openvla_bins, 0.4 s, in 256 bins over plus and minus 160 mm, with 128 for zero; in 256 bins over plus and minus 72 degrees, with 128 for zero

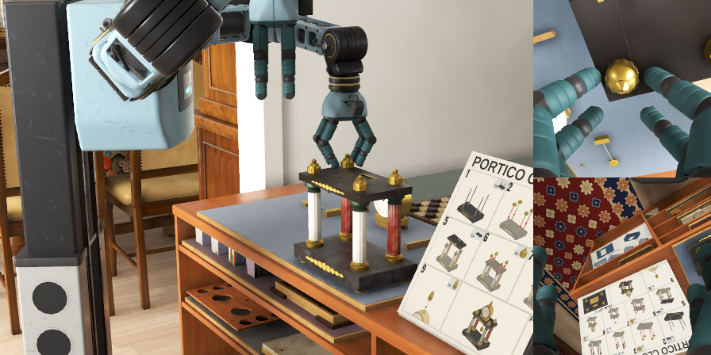R 12 -133 1238, 2 97 25, 1 -25 97, 112, tips 19 -66 131, 19 66 131, -19 66 131, -19 -66 131. L 151 -37 1726, 2 97 25, -97 8 -21, 32, tips 19 24 131, 19 -24 131, -19 -24 131, -19 24 131. Base. Camera 603, -2 -97 -25

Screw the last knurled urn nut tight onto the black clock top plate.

128 128 128 128 128 128 255 128 128 128 128 128 128 128 128 128 128 128 128 120 130 121 127 60 111 73 128 128 128 128 128 128 128 128 128 128 128 128 128 128 128
